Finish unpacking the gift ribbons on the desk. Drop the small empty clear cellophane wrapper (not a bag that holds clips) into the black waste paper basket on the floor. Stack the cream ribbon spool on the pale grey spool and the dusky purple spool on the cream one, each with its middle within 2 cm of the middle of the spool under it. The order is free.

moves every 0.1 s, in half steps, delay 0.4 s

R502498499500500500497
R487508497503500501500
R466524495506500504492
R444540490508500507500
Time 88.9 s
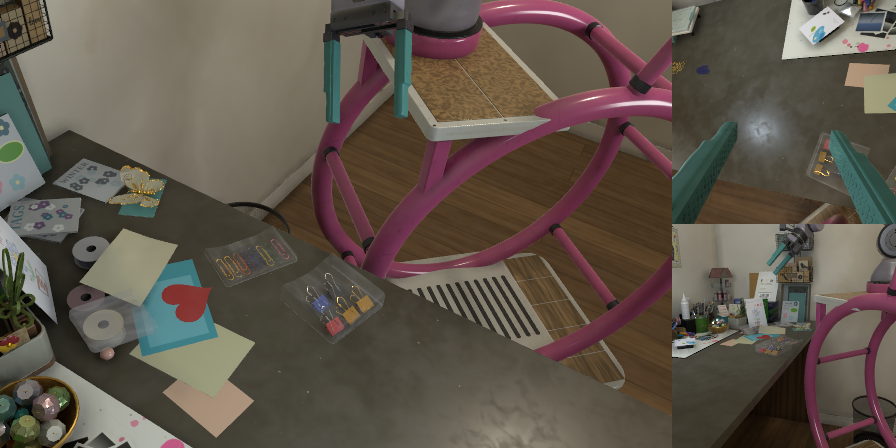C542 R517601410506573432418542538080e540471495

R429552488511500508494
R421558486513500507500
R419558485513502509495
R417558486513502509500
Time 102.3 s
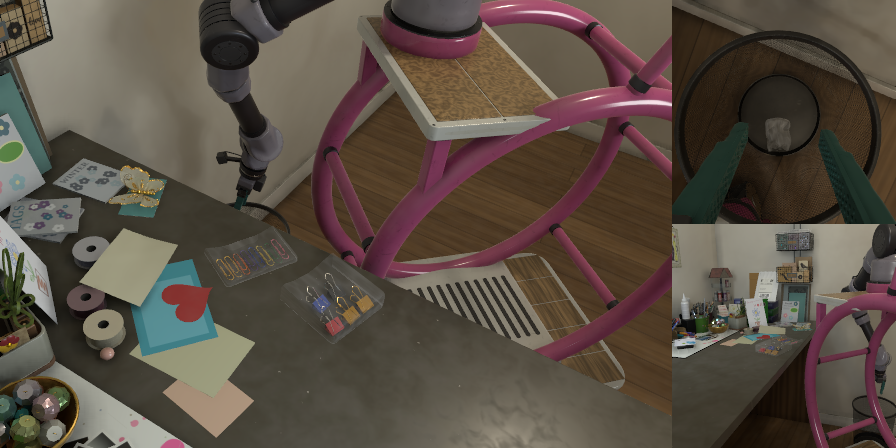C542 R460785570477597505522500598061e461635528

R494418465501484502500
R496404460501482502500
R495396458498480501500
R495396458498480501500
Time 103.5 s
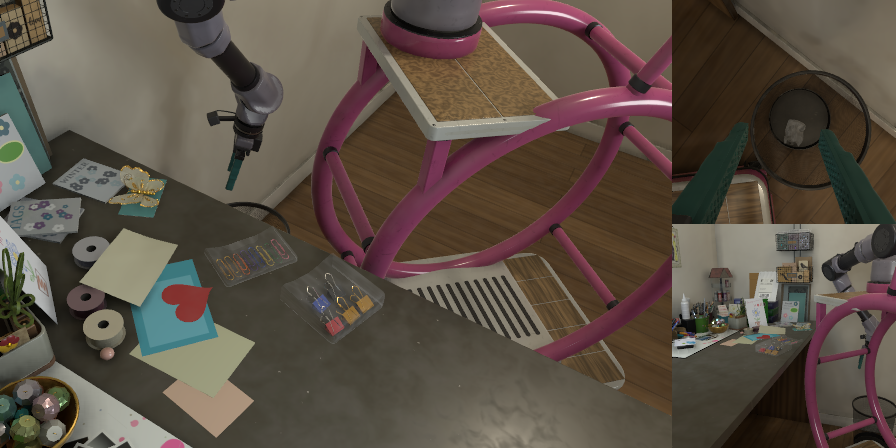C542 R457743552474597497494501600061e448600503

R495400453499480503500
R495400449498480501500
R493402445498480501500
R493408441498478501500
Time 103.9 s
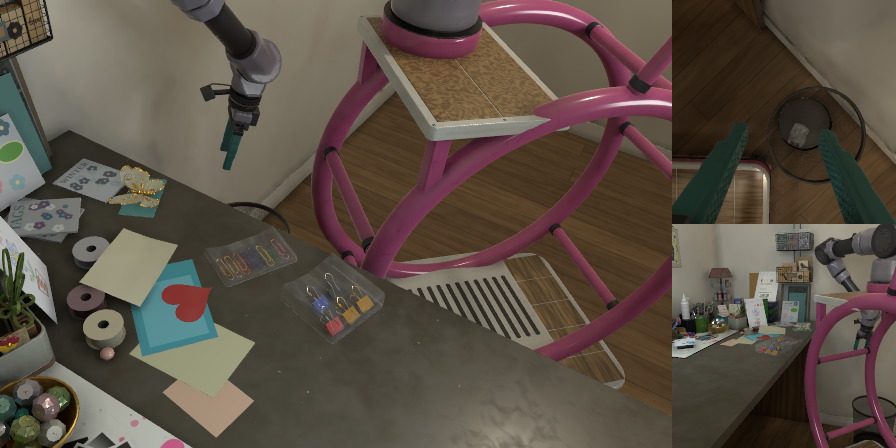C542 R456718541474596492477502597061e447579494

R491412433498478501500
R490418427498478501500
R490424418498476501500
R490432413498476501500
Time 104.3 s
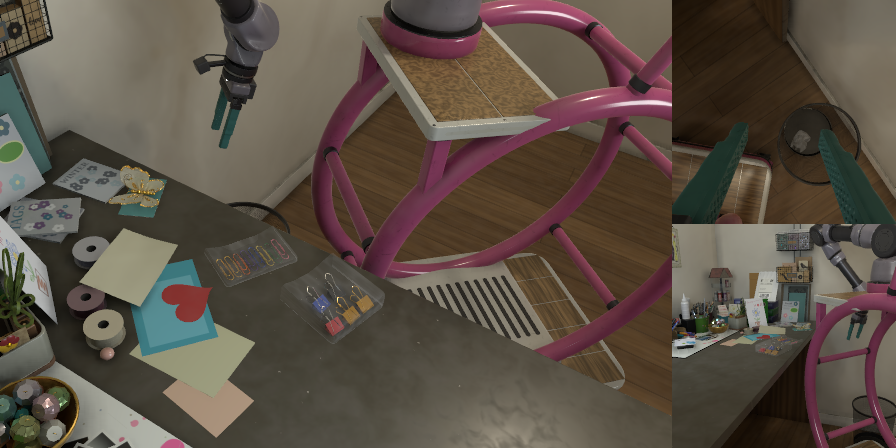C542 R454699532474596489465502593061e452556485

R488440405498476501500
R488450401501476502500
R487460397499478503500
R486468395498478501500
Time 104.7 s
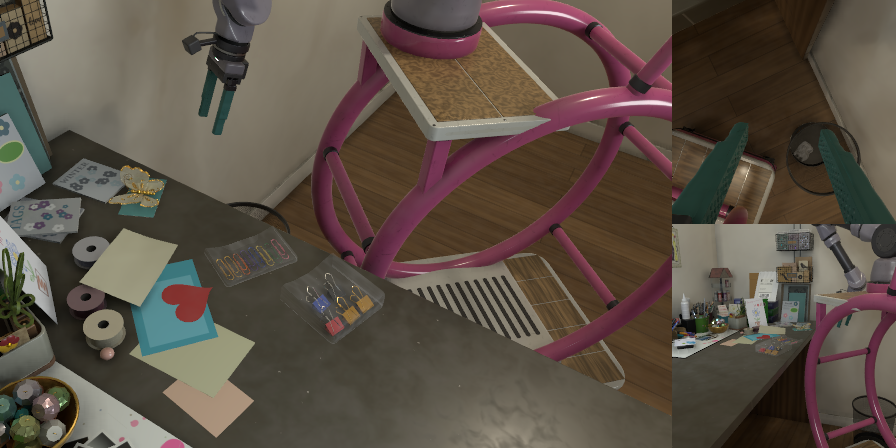C542 R452678515476596483447502585061e463534476

R485476394498478501500
R486484391498478501500
R487490393498480501500
R486496391499480503500
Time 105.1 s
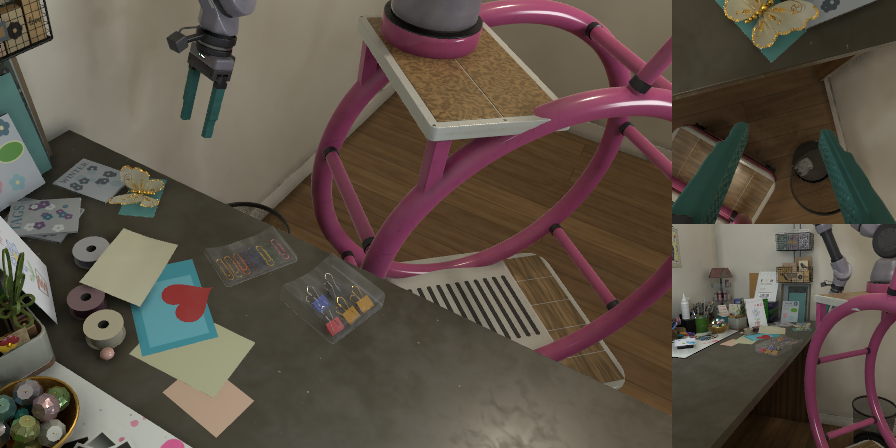C542 R449667493479595478433502574061e477519467

R486500391499480503500
R487502390498480501500
R487500393498480501500
R487500393499480503500
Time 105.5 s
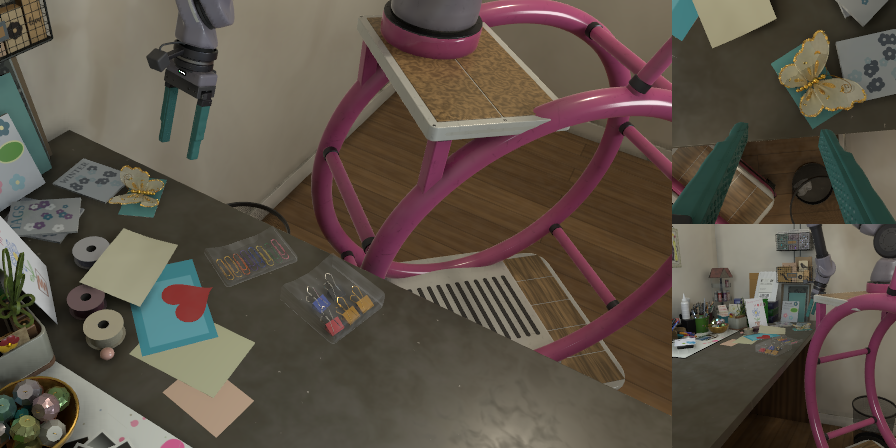C542 R445664469482595474421502562061e486514461

R486500391499482503500e515520468
R486502391498482501500e515526463
R487502393498480501500
R487502393498480501500
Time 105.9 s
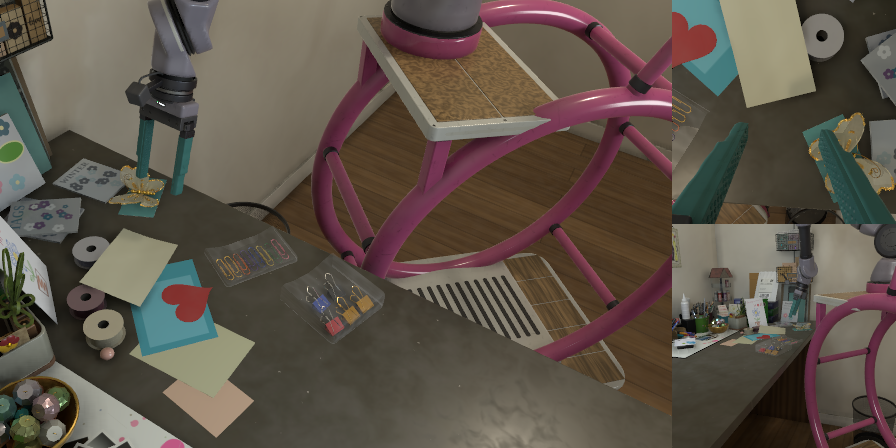C542 R442665445486595471413502549061e490516455

R487500394499482503500
R487500402499482503500
R488498414498484501500
R491498433498488501500
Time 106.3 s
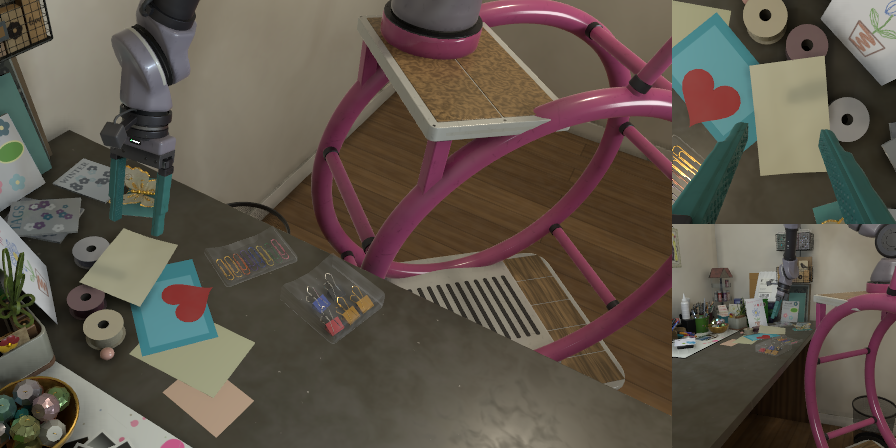C542 R439666421489594469407501536061e494521447

R495498453498492501500
R497498472498496501500
R498498487498498501500
R501498497
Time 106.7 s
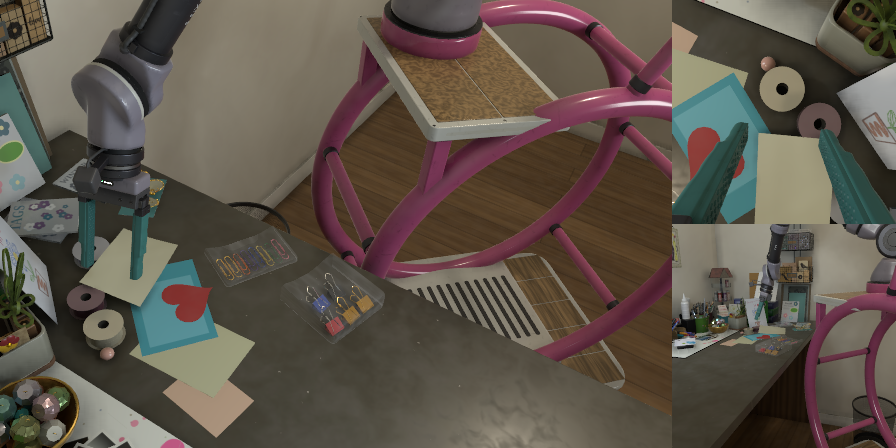C542 R435666399493594467403500523061e497530439

hold
hold
hold
hold
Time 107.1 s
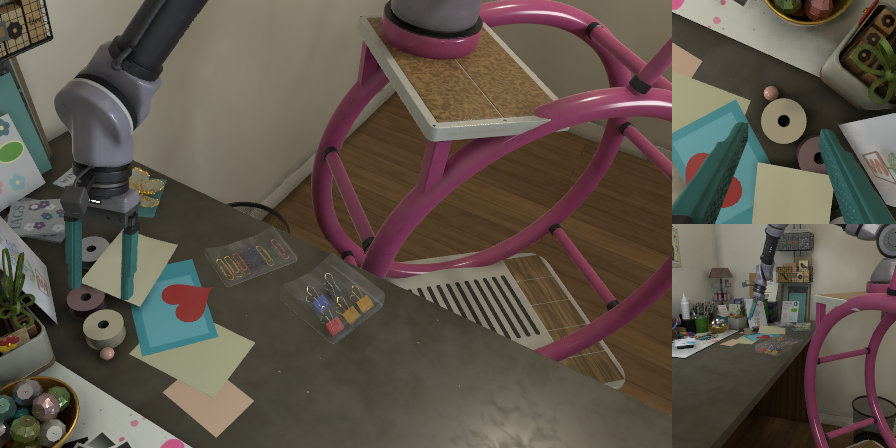C542 R434666392494594466402500518061e498533437

R502496504
hold
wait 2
R500520496
R499542489
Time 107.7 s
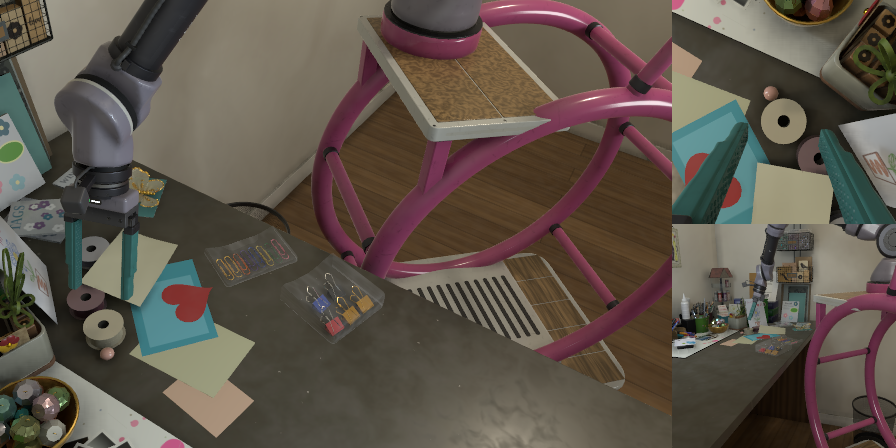C542 R434666392494594466402500518061e498533437

R500550487
R500544487
R499538489
R499534494
R500524496
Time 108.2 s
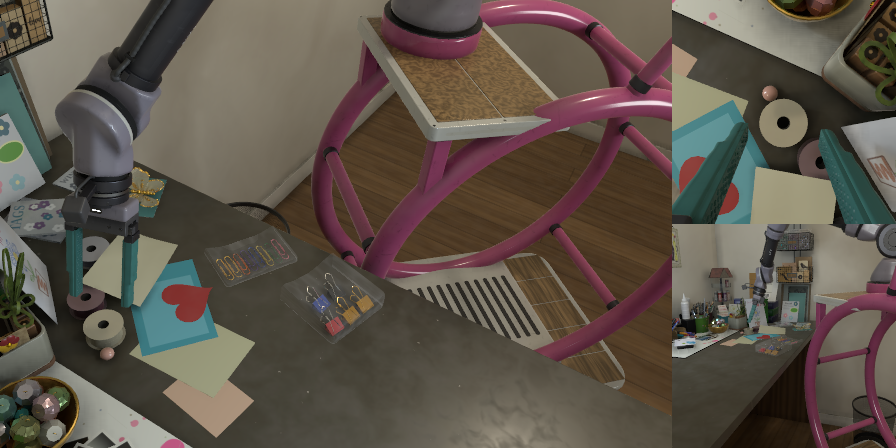C542 R434671391494594466402500518061e496537436

R501516497
R499506498
hold
hold
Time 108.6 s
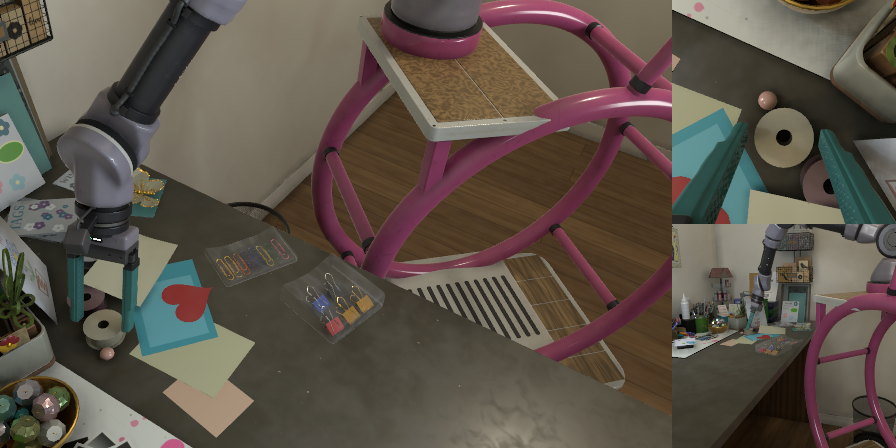C542 R434681388494594466402500518061e494545434

R503498501500500500494
hold
hold
hold
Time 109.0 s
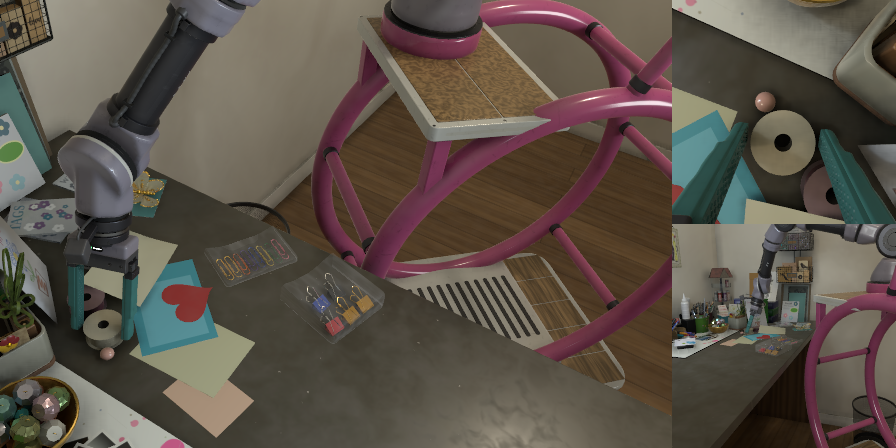C542 R434683388494594466402500518061e493548434

R501496502501500502494
hold
R503496501500500500494
hold
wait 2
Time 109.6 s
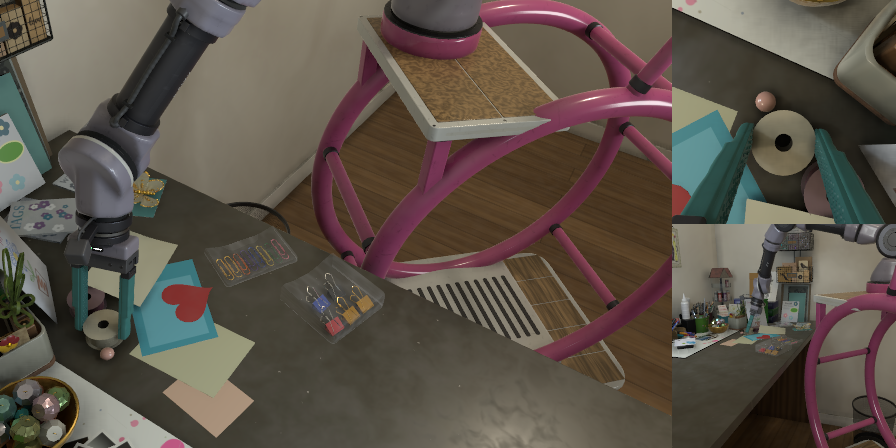C542 R434683388494594467402500518051e494548433

R500472500500502500500
R500446504500506500500e521462498
R491432522500510500500e521448507
R482434545500514500500e509444518
R472458570500514500500e486456530
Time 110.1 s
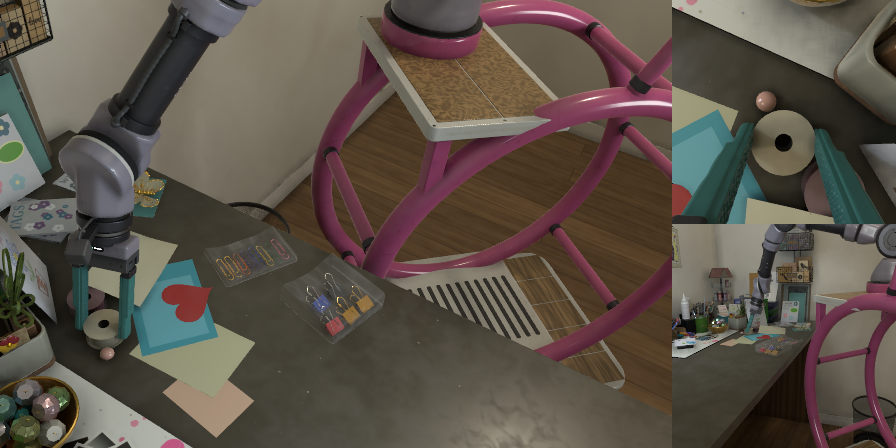C542 R434683388494594467402500518051e494548433

R465486587500512500500e467472537
R462498593500512500500e460484540
R463500592500512500500e460486540
R465502587500512500500e462490539
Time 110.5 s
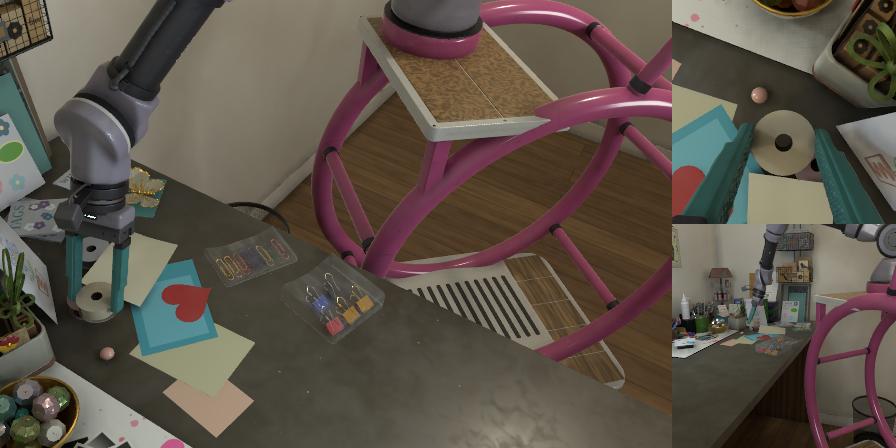C542 R431671393491594467403500526051e497537435

R468504579500510500500e465496533
R478516558500506500500
R486528538500504500500
R494526519
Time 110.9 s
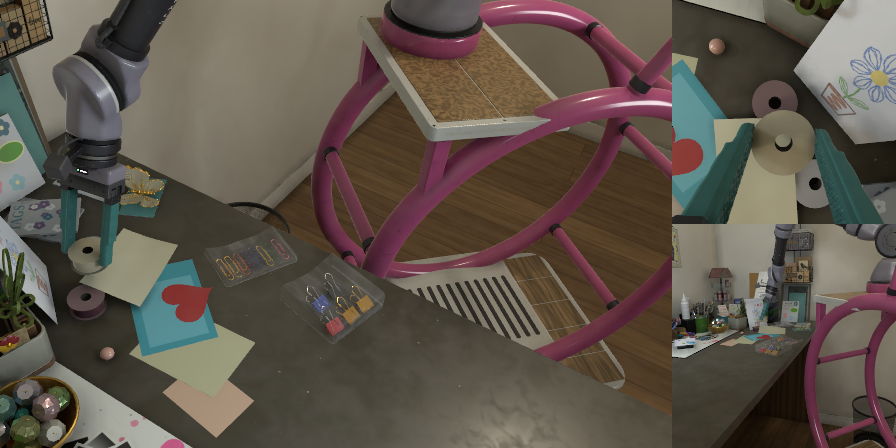C542 R423669412488594468406500535051e489532444

R500518504
R502508499
hold
hold
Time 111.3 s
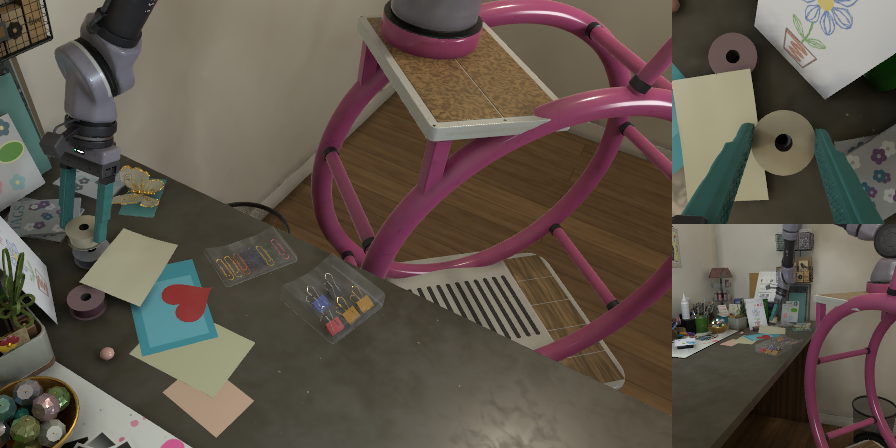C542 R417673425487594468408500540051e482534450

R503498501
hold
R501500502
R501506502
R501510502
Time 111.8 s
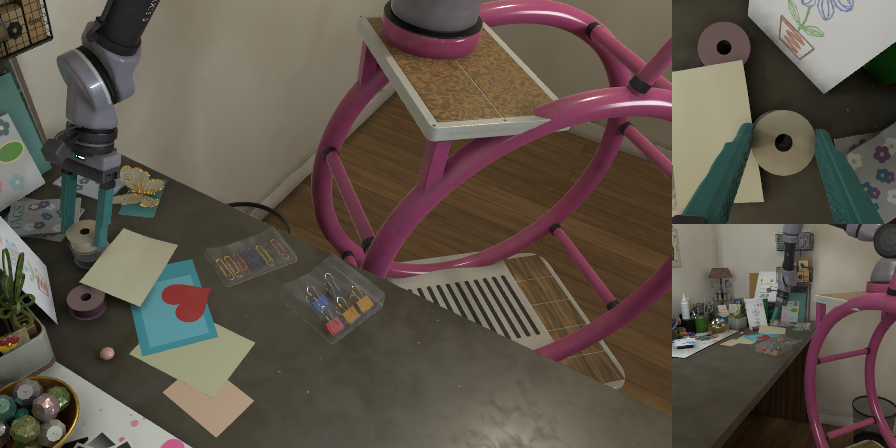C542 R417676426486594468408500540051e480536450

R502508499
R503504501500500500511
hold
R501498502
hold
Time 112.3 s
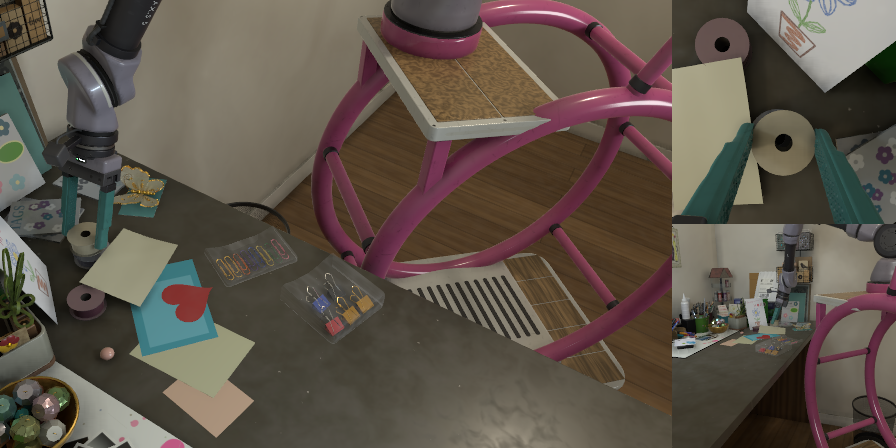C542 R417678426487594468408500540051e480537450

hold
hold
hold
hold
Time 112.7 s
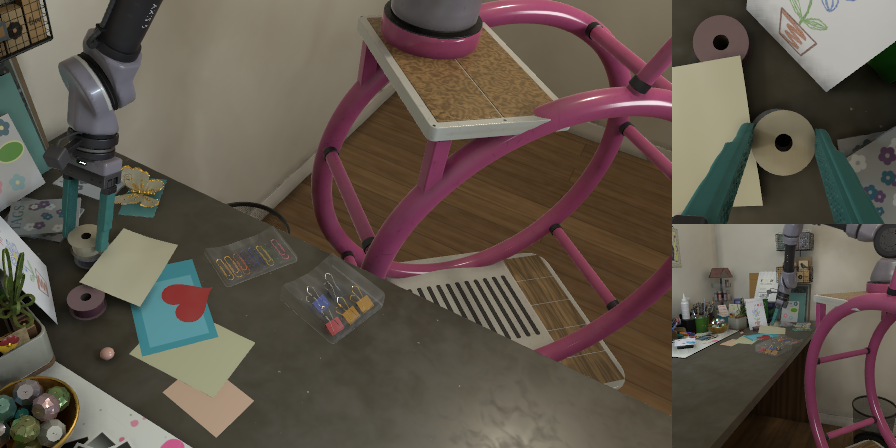C542 R417679426487594468408500540051e479538450

hold
hold
R504498498
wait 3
R503476501
R506454499496498502500
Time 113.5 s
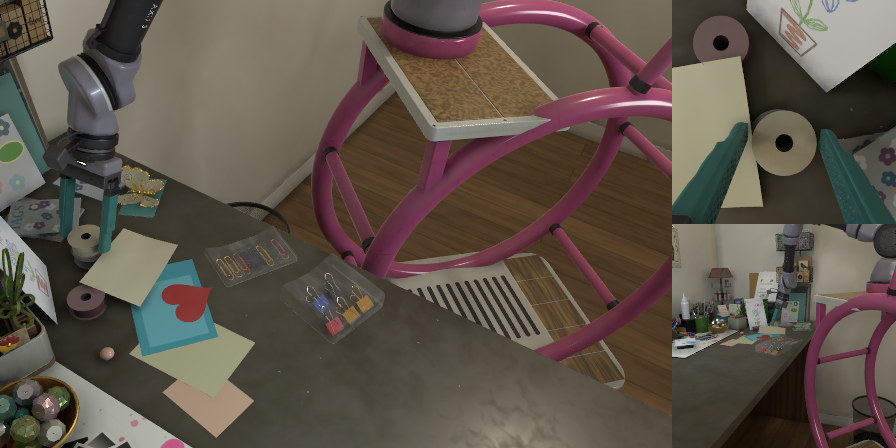C542 R417679426487594468408500540062e479538450

R515448477495494503500
R522456451495494503500
R529474432495494503500
R527492433496494502500
R524498441496496502500
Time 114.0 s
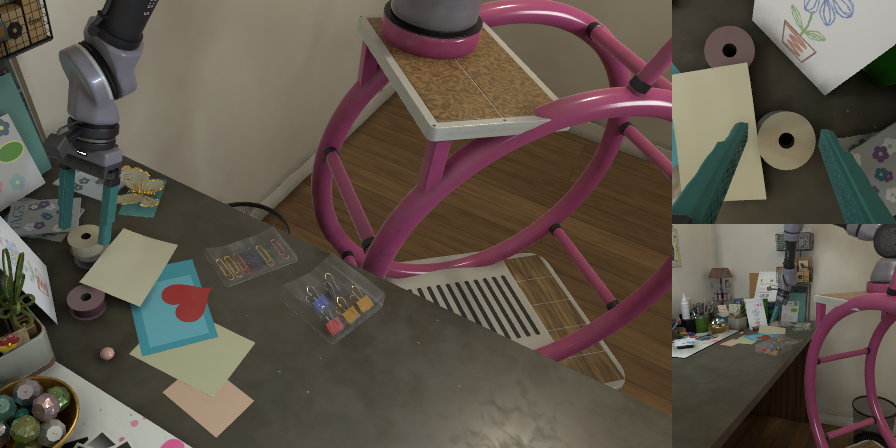C542 R418673426486593467408500539062e481534451

R518498455496498502500
R513498469
R508498480
R504498491
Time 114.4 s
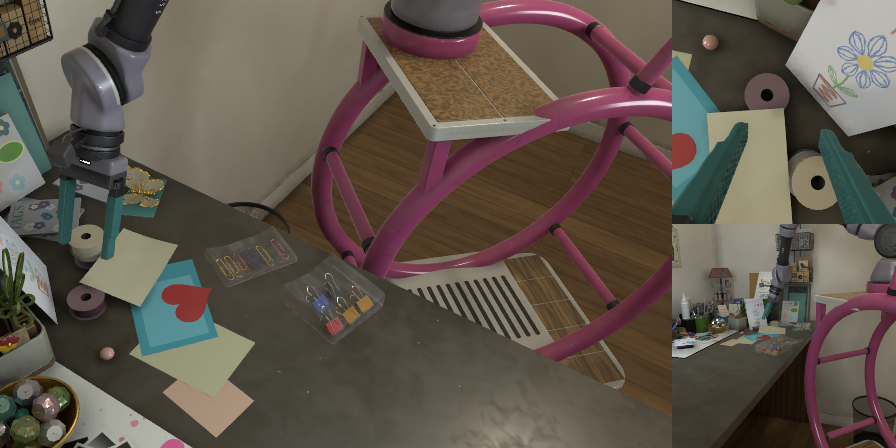C542 R423669413486592463406500535062e486530448

hold
R503498501500498500500
hold
hold
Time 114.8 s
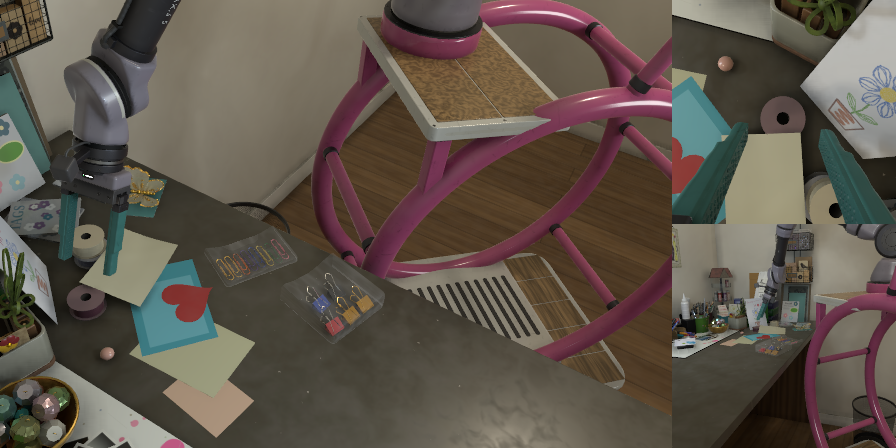C542 R426669406486591462406500534062e488531445

R499516494
R496536487
R497542486
R498538487
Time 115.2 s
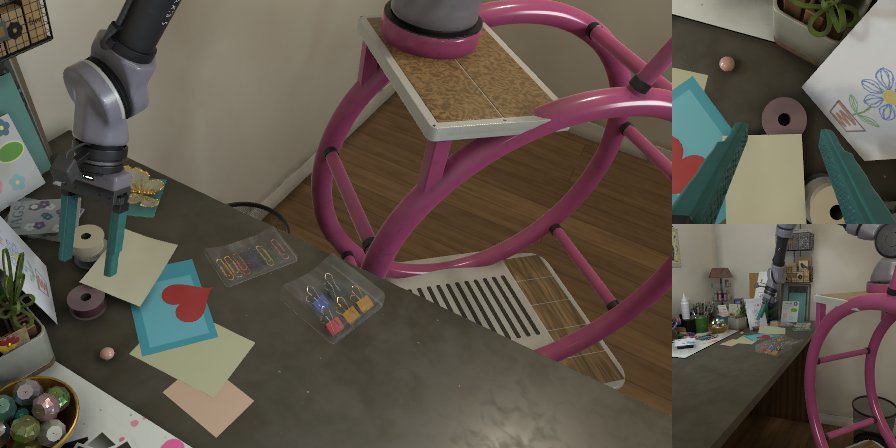C542 R426669405487591462406500533062e488531445

R496532488
R496528493e496530491
R498522496e496524493
R501514497e496516497
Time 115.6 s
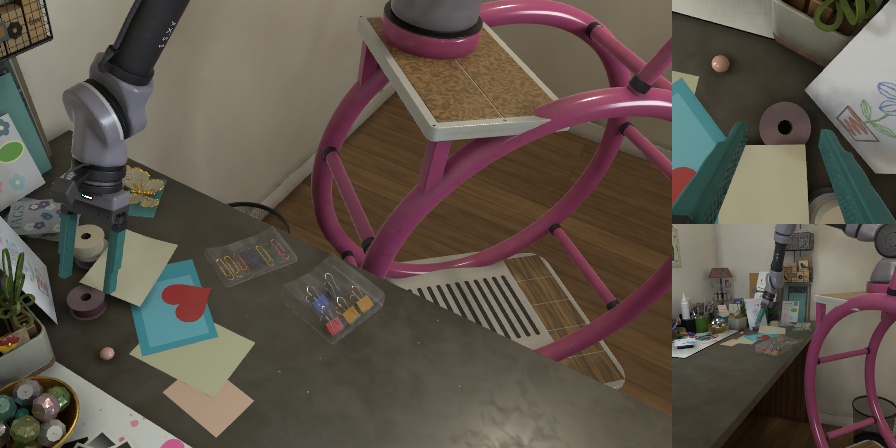C542 R425677402487592462406500533062e487537443

R502506499e497508499
Re500502500
hold
R500496500500500500494
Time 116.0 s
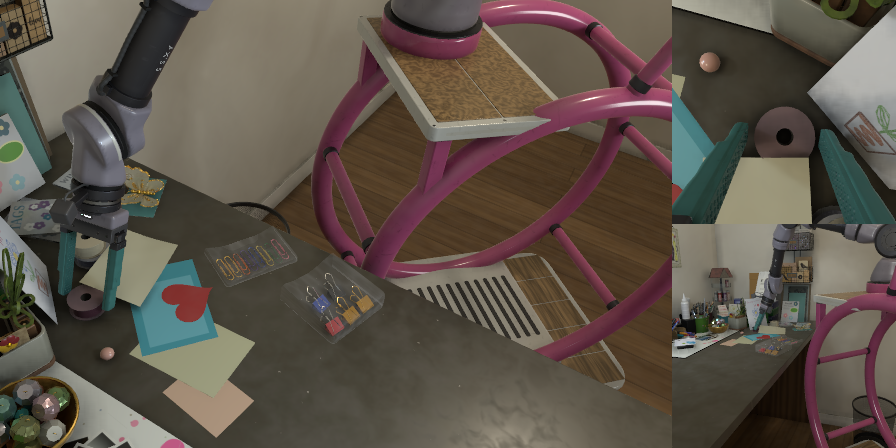C542 R424683401487592462406500533062e485544441

hold
hold
hold
R503498501498500501494
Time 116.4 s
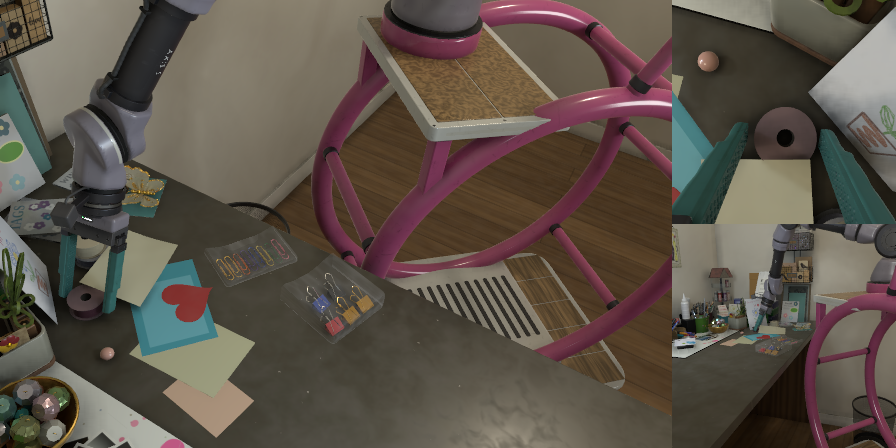C542 R424684401487591462406500533062e485545441

hold
R501498502500500500494
hold
hold
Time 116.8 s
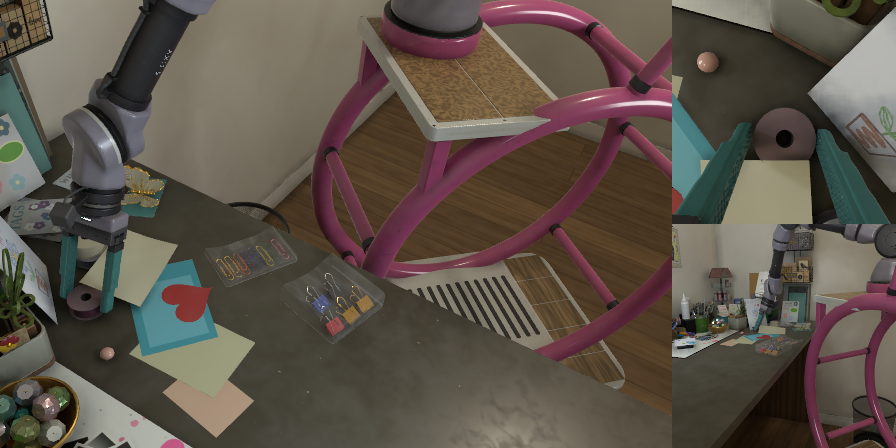C542 R424684401487591462406500533051e485545441

hold
R501492488
R503482479
R502464481500504500500
R501442493500508500500
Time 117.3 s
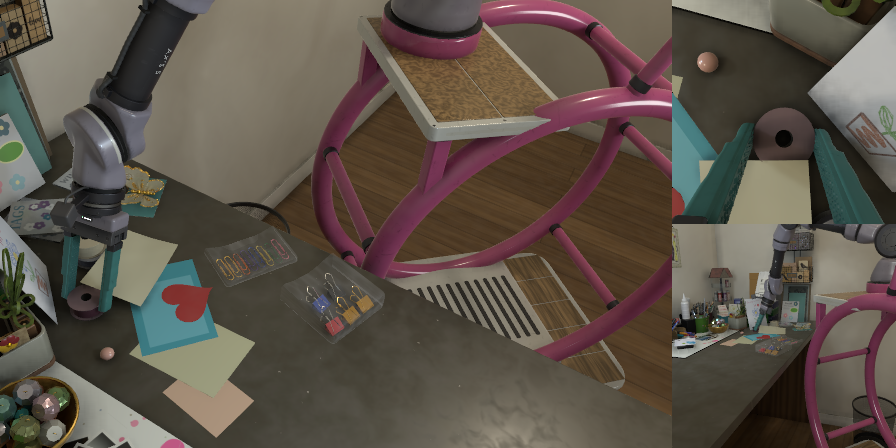C542 R424684401486591461406500533050e485545442

R499420507500512500500
R496410524500516500500
R488438560500518500500
R481474592500518500500e487462533
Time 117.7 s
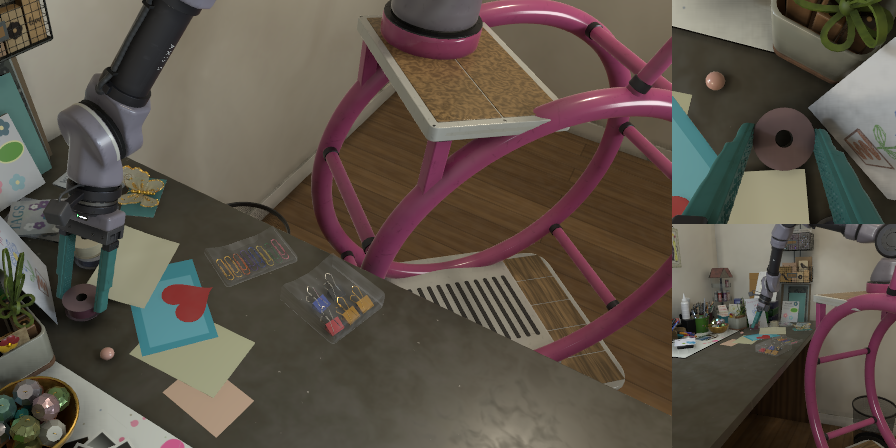C542 R424678397486591462406500535050e487543440

R479494605500516500500
R482502594502514499500
R488516573502510499500
R491526549500506500500
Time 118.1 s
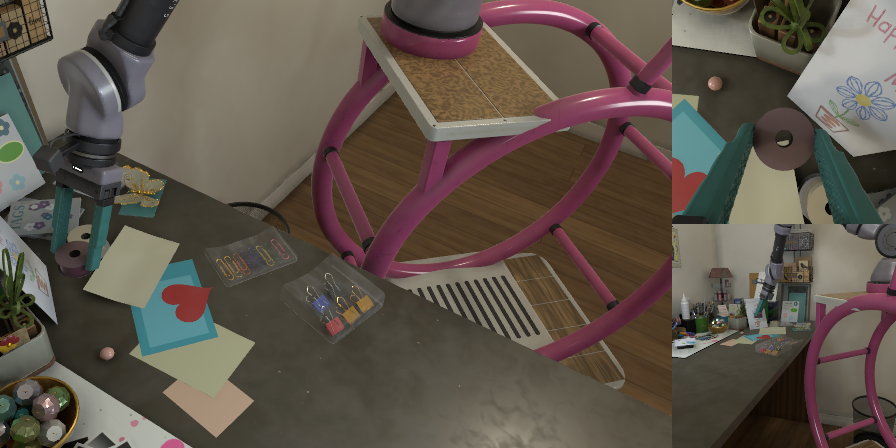C542 R422664407481591464412500547050e492530443

R496528527501504502500
R500522509
R503512501
hold
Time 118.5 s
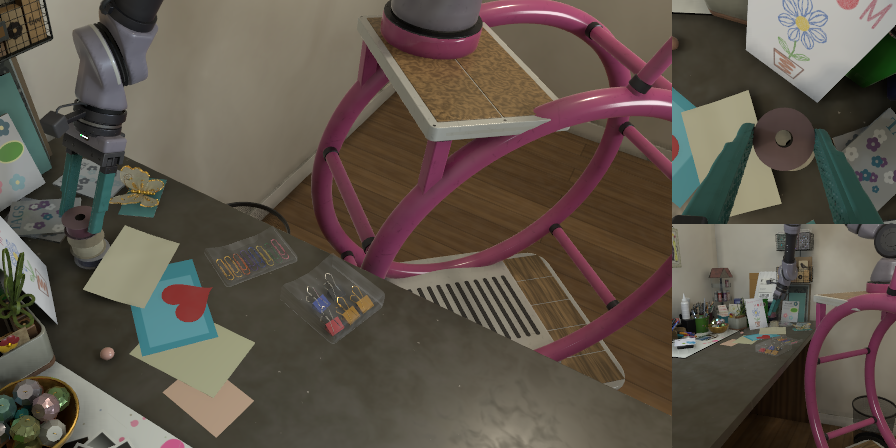C542 R418665423478591466416500554050e486526450

hold
hold
R500496500
R501500502
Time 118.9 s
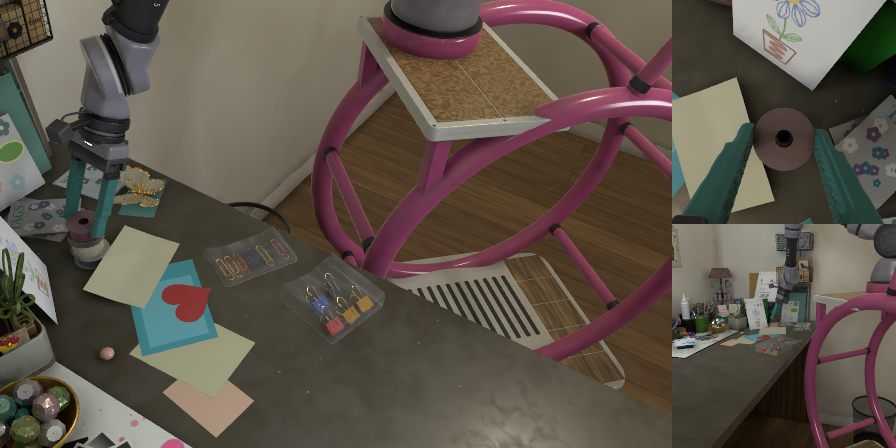C542 R418671427477591467417500556050e483530451

R501508502
R501510502
R500508500
R503504501500500500512
R503500501
hold
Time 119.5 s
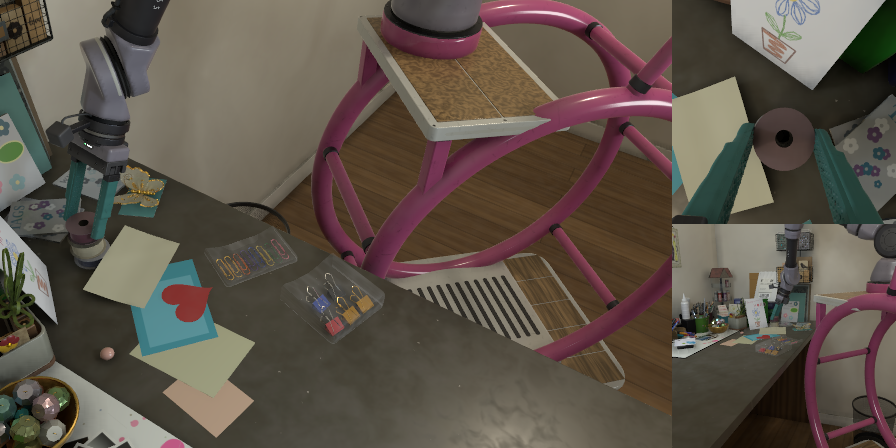C542 R417672427477591467417500556050e483531451

hold
hold
hold
hold
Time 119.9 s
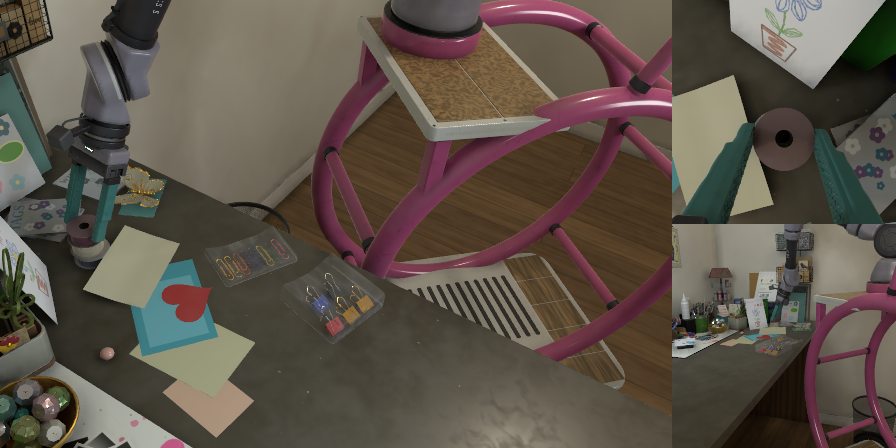C542 R417673427477591467417500555050e482532450

hold
R504474504
R510448511
R516426523
R524416535
R530418541
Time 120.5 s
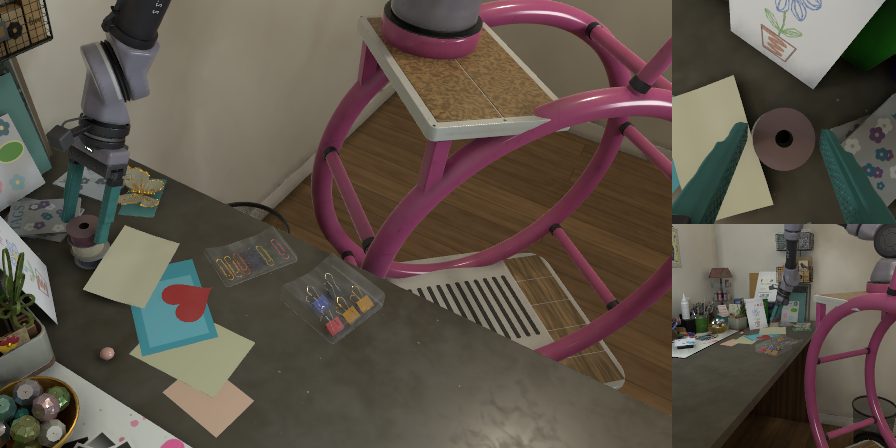C542 R418673427477592467417500556062e482532450

R530428543
R528440538
R522452531
R515468521
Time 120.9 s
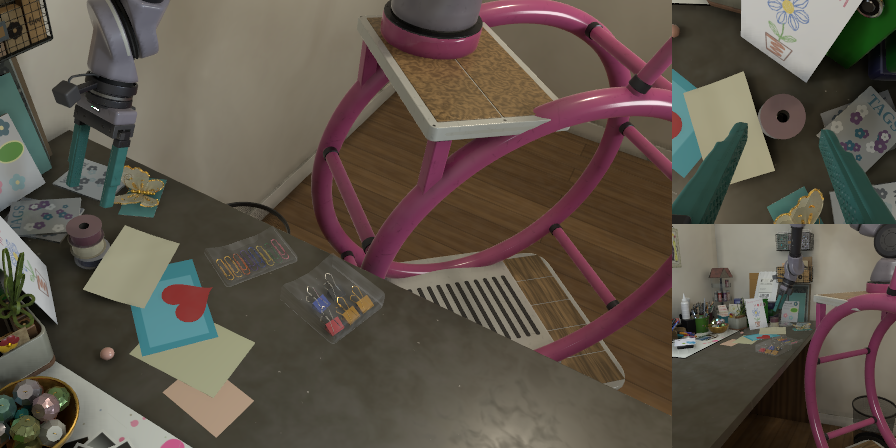C542 R421657433477591467417499556062e487519455

R511480513
R507490505
hold
hold
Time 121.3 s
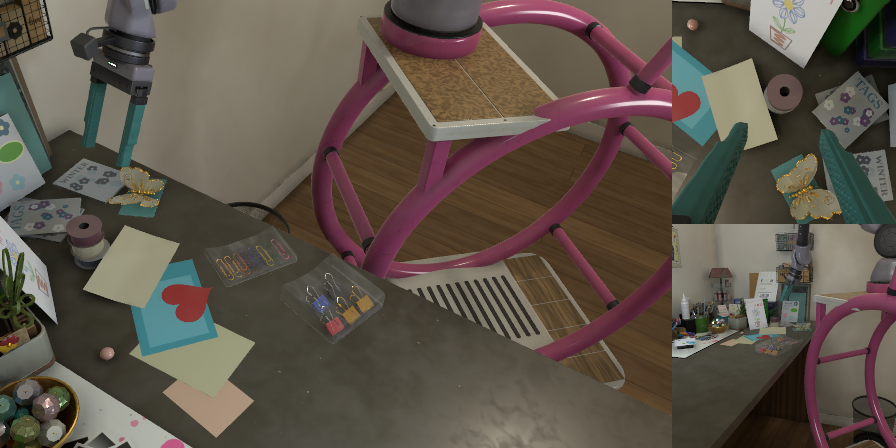C542 R426645440477591467417499556062e494506462

hold
hold
hold
hold
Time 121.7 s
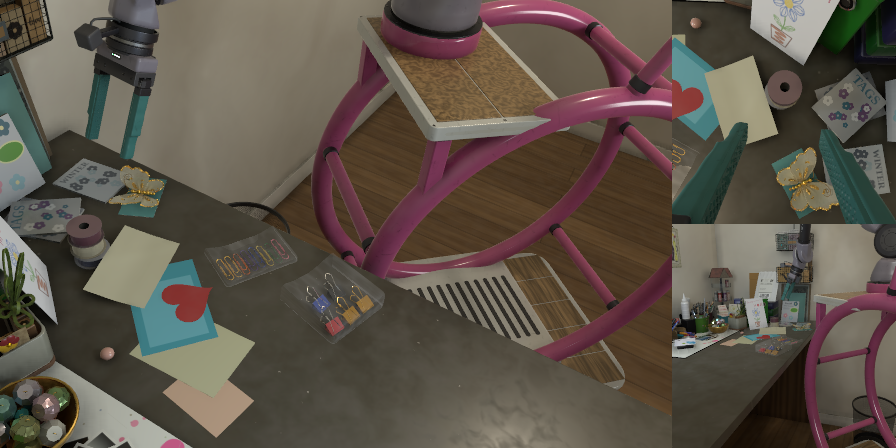C542 R427643442477591467417500556062e495504464

hold
hold
hold
hold
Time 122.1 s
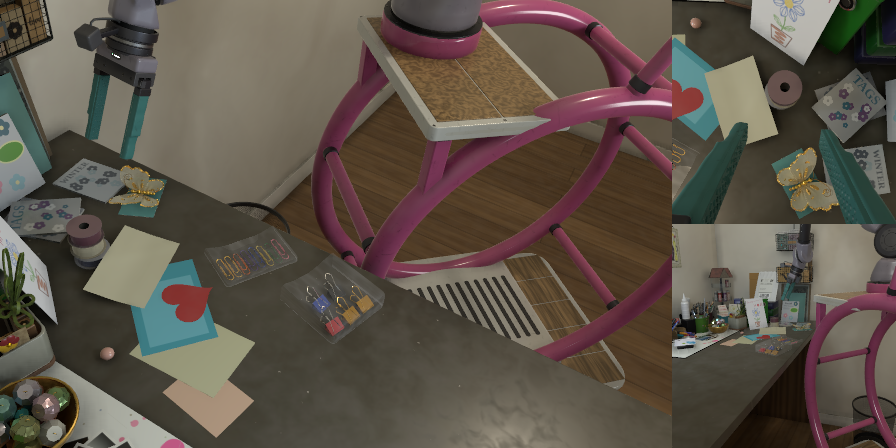C542 R427643442477591467417500556062e495504464

hold
hold
hold
hold
